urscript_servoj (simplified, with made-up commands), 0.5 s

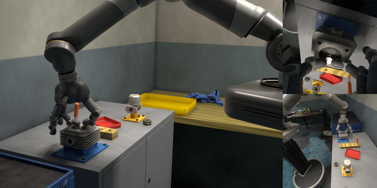R joints -28 55 23 76 -61 78 8, 573 364 93, 8 -29 -95, 83 55 -10, 10, tips 0 -20 158, 30 94 176, 0 13 160, -30 95 176. Torso joints 886. Camera -292 917 436, 70 -68 -22, -69 -72 2
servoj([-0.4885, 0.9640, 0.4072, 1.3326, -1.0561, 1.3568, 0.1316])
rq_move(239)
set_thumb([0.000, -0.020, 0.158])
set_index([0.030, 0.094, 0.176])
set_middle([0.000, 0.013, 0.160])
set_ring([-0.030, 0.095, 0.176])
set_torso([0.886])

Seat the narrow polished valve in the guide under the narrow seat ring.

rq_move(230)
set_thumb([0.000, -0.024, 0.159])
set_middle([0.000, 0.016, 0.160])
